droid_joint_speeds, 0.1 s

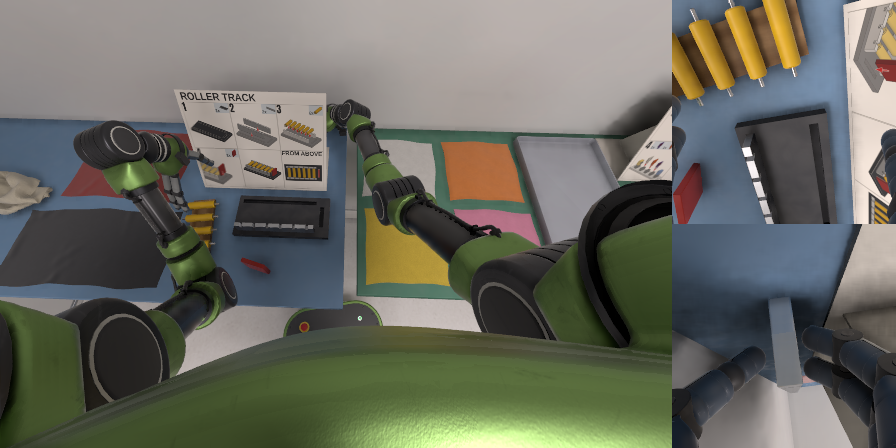R joints -6 40 47 36 -38 -162, 784 -5 830, 11 74 -67, -98 20 5, 24, tips 0 -21 146, 12 20 147, -12 20 147. L joints 18 17 123 28 -106 152, 524 313 967, 0 0 -100, 90 -45 0, 126, tips 0 76 146, 12 -74 147, -12 -74 147. Torso joints 562. Base. Head -9 66. Camera 94 -8 1544, 40 -6 -91, -15 -99 0

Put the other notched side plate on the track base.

[0.00, 0.00, 0.00, 0.00, 0.00, 0.00, 0.81, 0.000, 0.000, 0.000, 0.000, 0.000, 0.000, 0.000, 0.000, 0.000, 0.00, 0.00, 0.00, 0.00, 0.00, 0.00, 0.00, 0.000, 0.000, 0.000, 0.000, 0.000, 0.000, 0.000, 0.000, 0.000, 0.000, 0.000, 0.000, 0.00, 0.00, 0.00]
